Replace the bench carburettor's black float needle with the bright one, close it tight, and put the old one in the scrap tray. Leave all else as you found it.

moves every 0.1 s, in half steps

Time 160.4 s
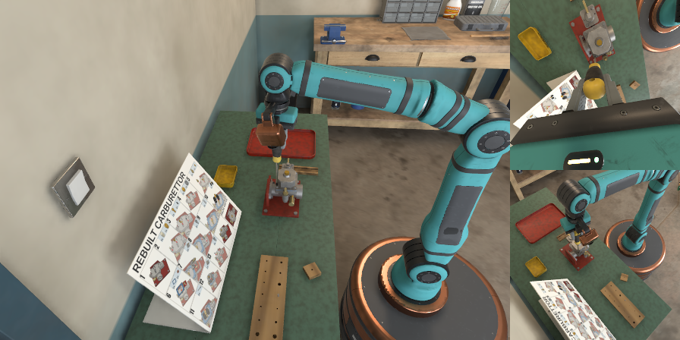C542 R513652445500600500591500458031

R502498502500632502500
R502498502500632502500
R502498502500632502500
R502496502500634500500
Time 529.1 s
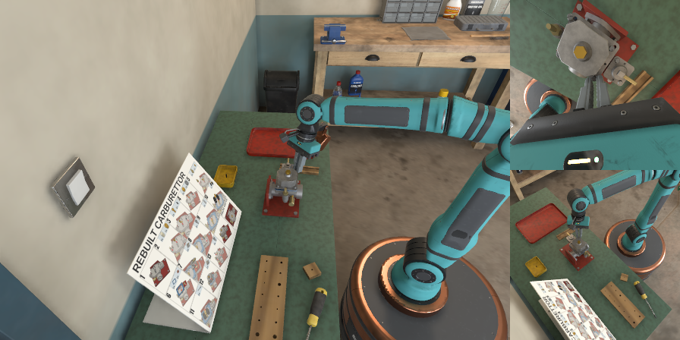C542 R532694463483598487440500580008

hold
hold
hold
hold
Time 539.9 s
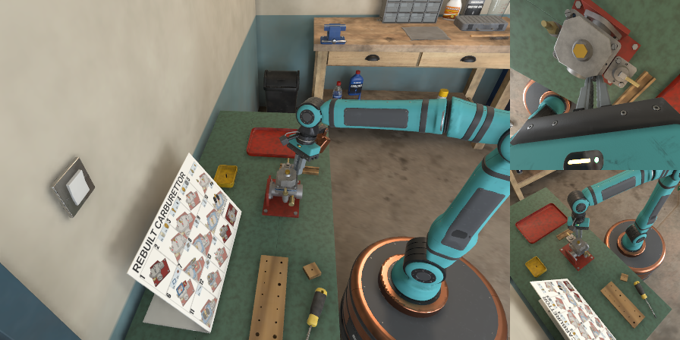C542 R532696463483598487440500580008

hold
hold
hold
hold
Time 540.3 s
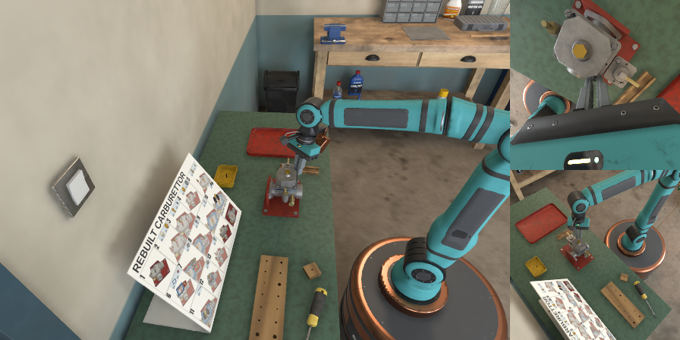C542 R532696463483598487440500580008

hold
hold
hold
hold
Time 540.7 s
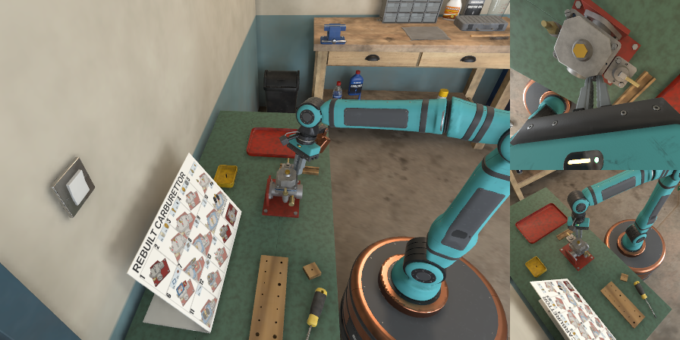C542 R532696463483598487440500580008

hold
hold
hold
hold
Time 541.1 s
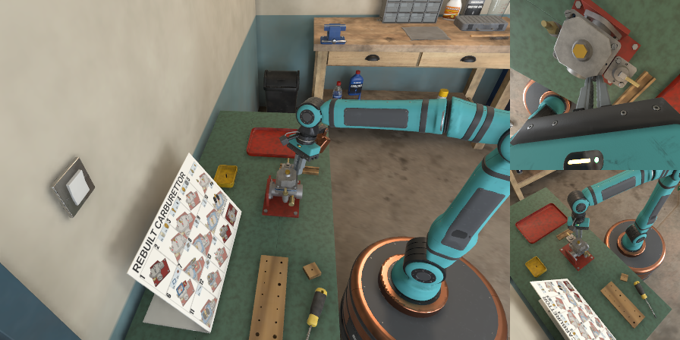C542 R532696463483598487440500580008

hold
hold
hold
hold
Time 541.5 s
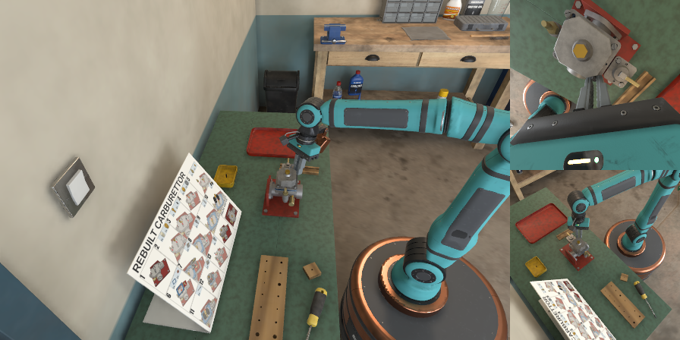C542 R532696463483598487440500580008

hold
hold
hold
hold
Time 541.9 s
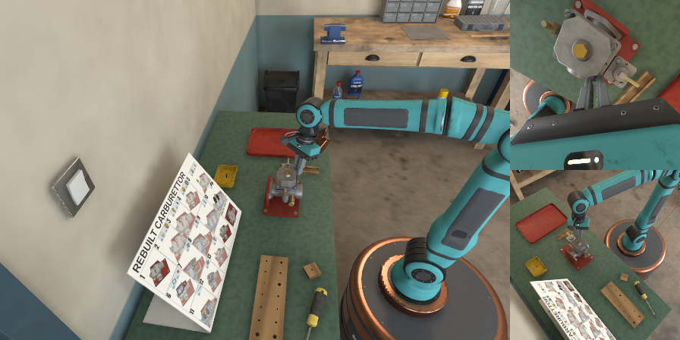C542 R532696463483598487440500580008

hold
hold
hold
hold
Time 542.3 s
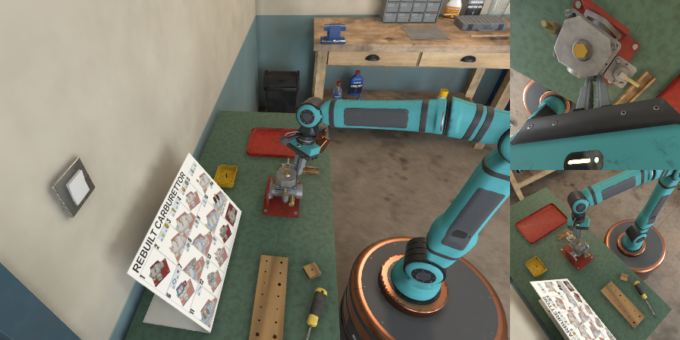C542 R532696463483598487440500580008

hold
hold
hold
hold
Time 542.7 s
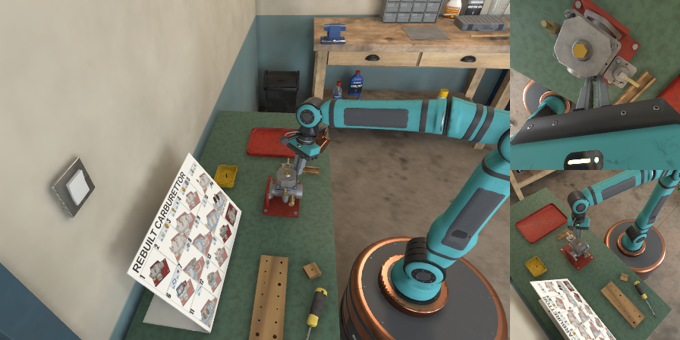C542 R532696463483598487440500580008

hold
hold
hold
hold
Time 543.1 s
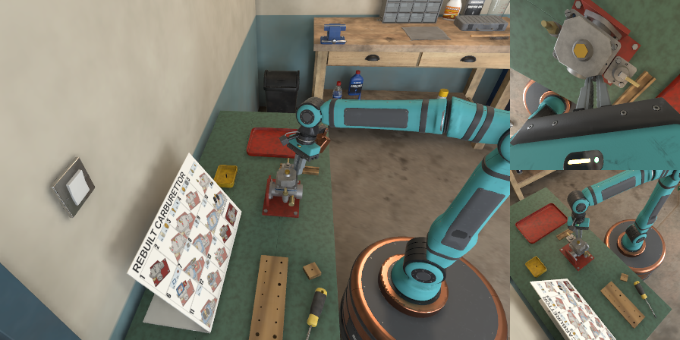C542 R532696463483598487440500580008

hold
hold
hold
hold
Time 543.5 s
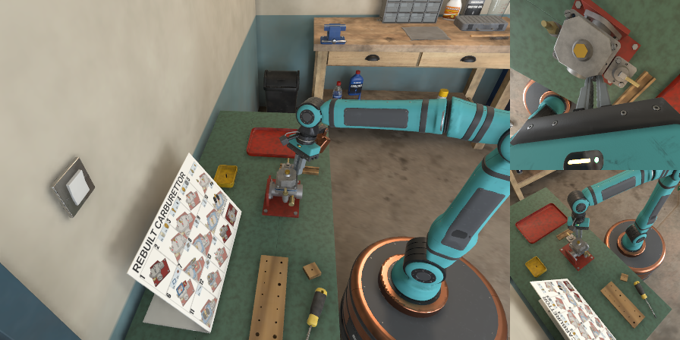C542 R532696463483598487440500580008

hold
hold
hold
hold
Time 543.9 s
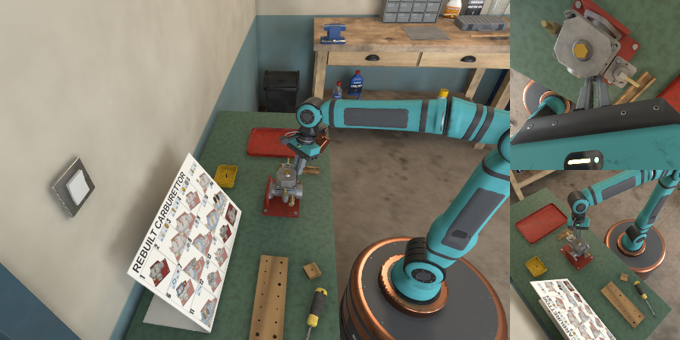C542 R532696463483598487440500580008

hold
hold
hold
hold
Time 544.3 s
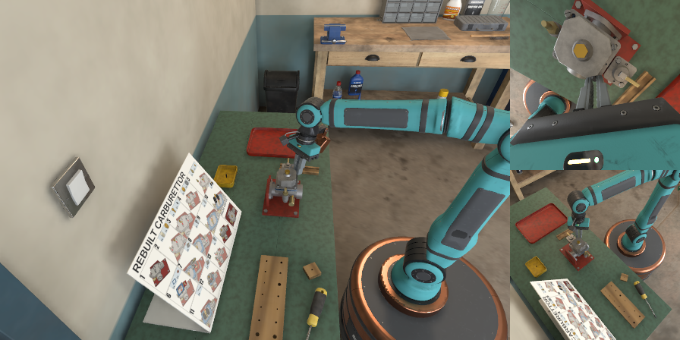C542 R532696463483598487440500580008

hold
hold
hold
hold
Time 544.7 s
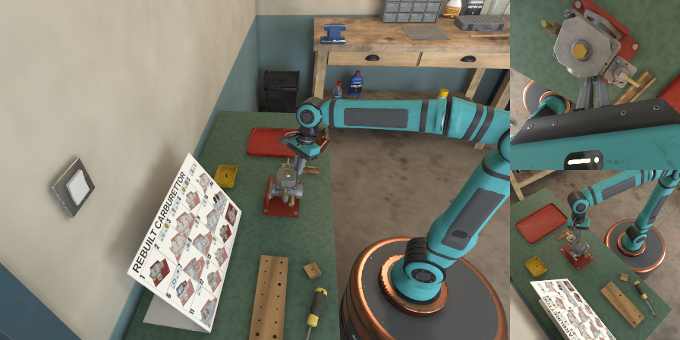C542 R532696463483598487440500580008

hold
hold
hold
hold
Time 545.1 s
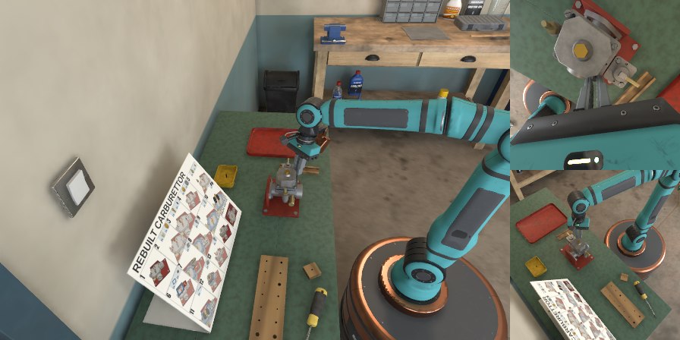C542 R532696463483598487440500580008

hold
hold
hold
hold
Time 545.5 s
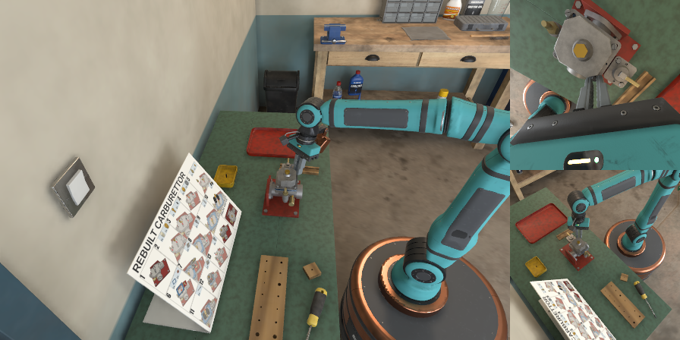C542 R532696463483598487440500580008

R502500498
hold
R502500500500500500506
R502498500
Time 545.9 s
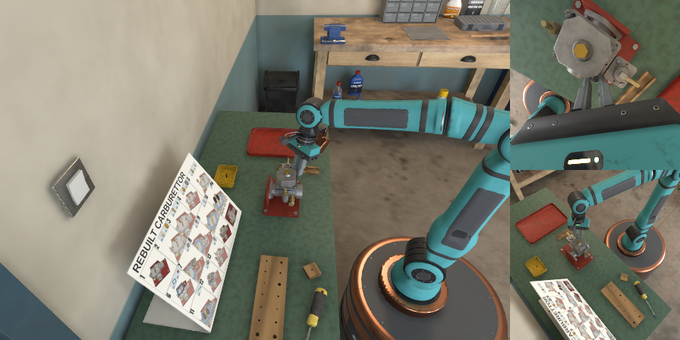C542 R532697463483598487440500580014

hold
hold
hold
hold
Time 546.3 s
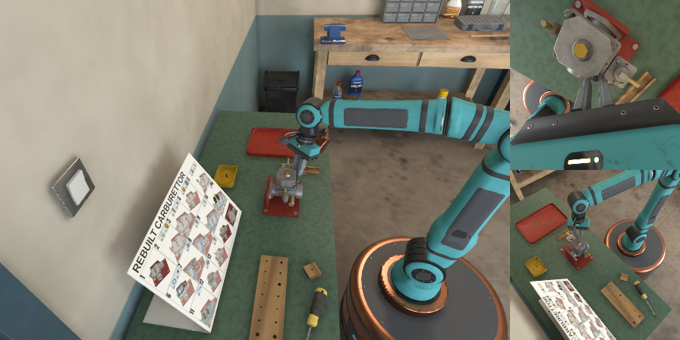C542 R532697463484598487440500580014

hold
hold
hold
hold
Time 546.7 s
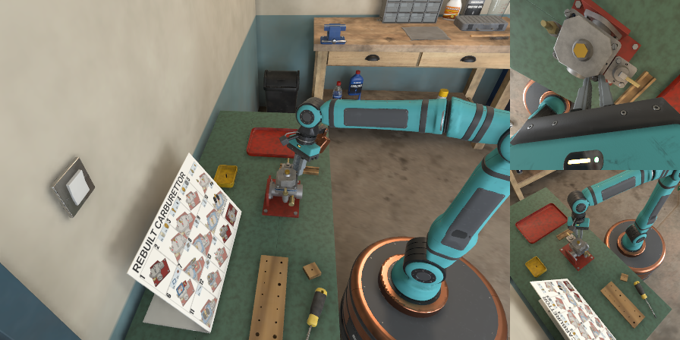C542 R532697463484598487440500580014

hold
hold
hold
hold
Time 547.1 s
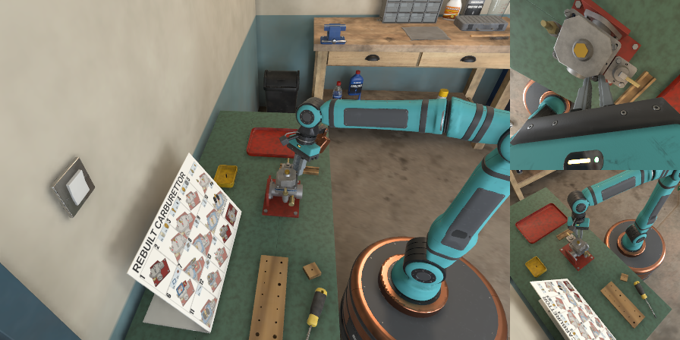C542 R532697463484598487440500580014

hold
hold
hold
R502490500
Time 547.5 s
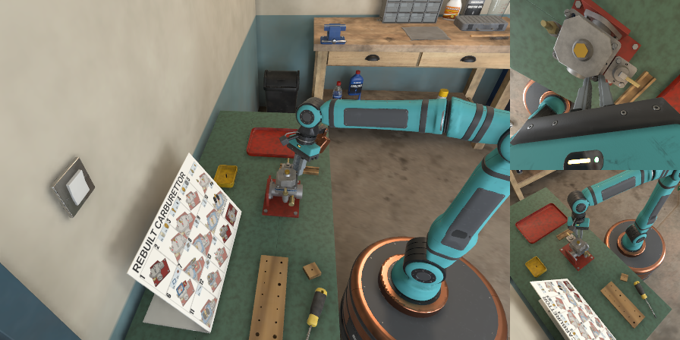C542 R532697463484598487440500580014

R504478500
R506452503
R504432504504498498500
R482420500518490478500
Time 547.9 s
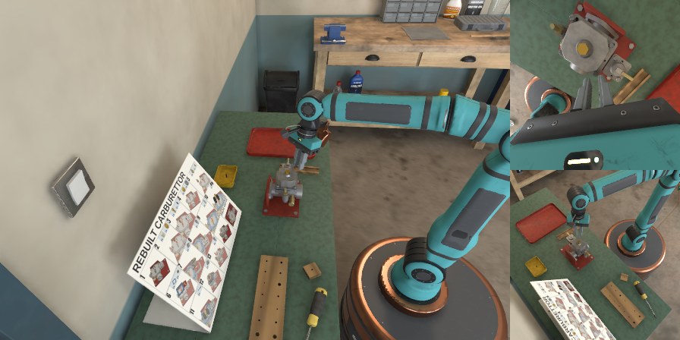C542 R533688463484598488439500579014

R451424491538480456500
R422446486554472438500
R410468483565470433500
R408494486573468432500
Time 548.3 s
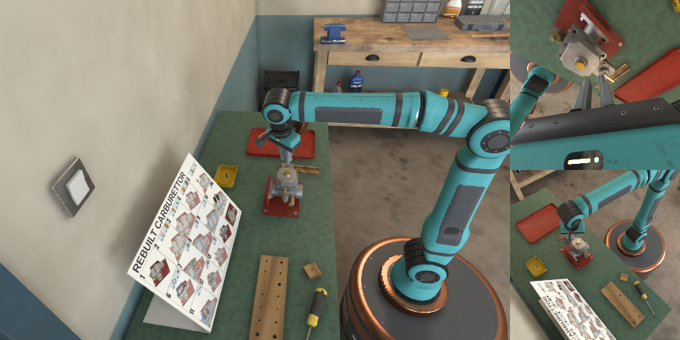C542 R520680461518596520427500569014

R408516488579466433500
R421542490572470442500
R437558493561476453500
R466562498543486469500
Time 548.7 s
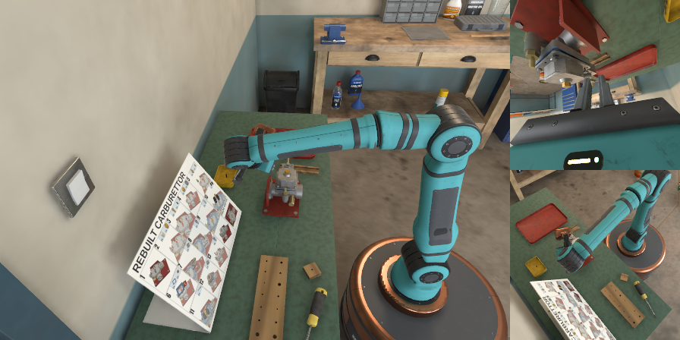C542 R507687460540569560417500556014

R486558499526494481500
R498538502513498493500
R502520502
hold
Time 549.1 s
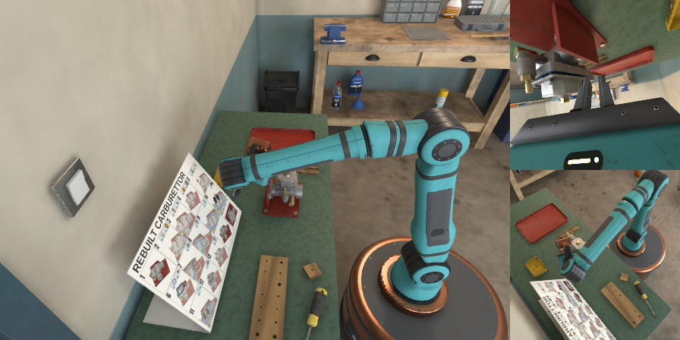C542 R506693460542562566416500554014

hold
hold
hold
hold
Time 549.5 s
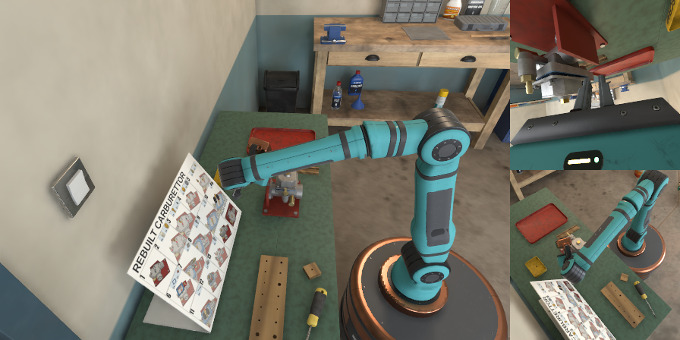C542 R505694460542562566416500554014

hold
R502496502
hold
hold
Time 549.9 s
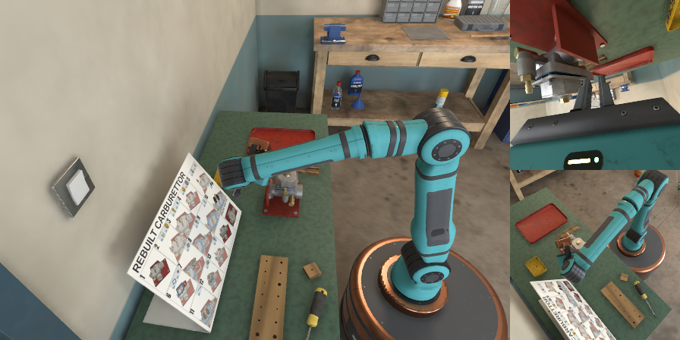C542 R505693460542562566416500554014

R502498502
hold
hold
hold
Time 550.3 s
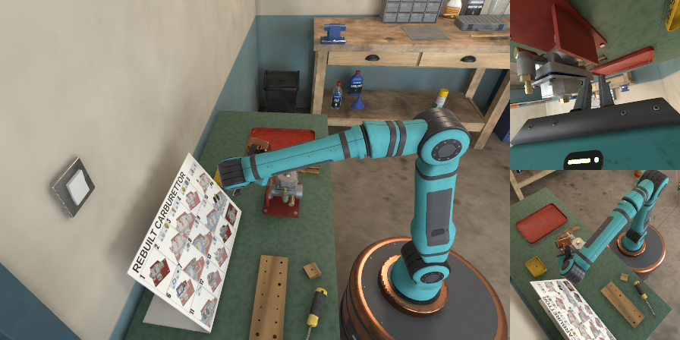C542 R505694460542562566416500554014

hold
hold
hold
hold
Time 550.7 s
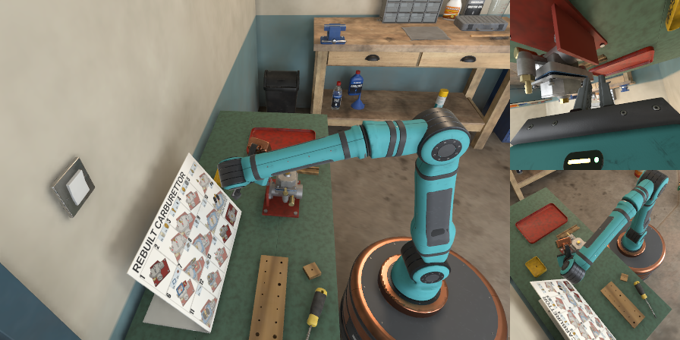C542 R505694460542562566416500554014

hold
hold
hold
hold
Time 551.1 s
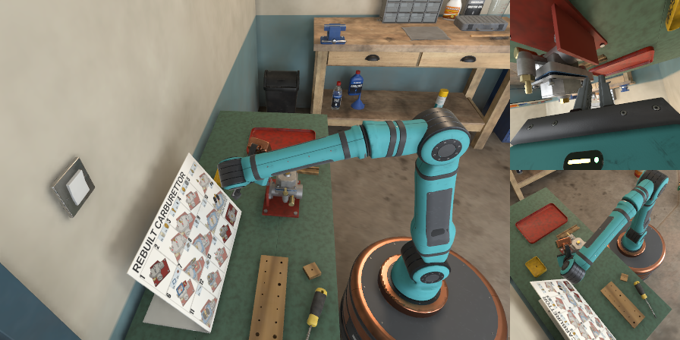C542 R505694460542562566416500554014

hold
hold
hold
hold
